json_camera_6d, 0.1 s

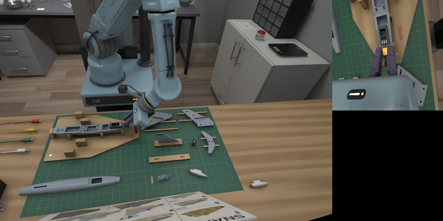R -140 31 691, -74 55 40, -14 -70 70, 12. Base. Camera 583, 6 -71 -70
{"arm": {"position": [-0.140, 0.031, 0.691], "rotation": [-0.663, -0.461, -0.589, -0.137, -0.699, 0.702], "gripper": 0.012}, "base": [0.000, 0.000, 0.000]}

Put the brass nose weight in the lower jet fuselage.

{"arm": {"position": [-0.140, 0.034, 0.693], "rotation": [-0.664, -0.462, -0.589, -0.137, -0.699, 0.702], "gripper": 0.000}, "base": [0.000, 0.000, 0.000]}
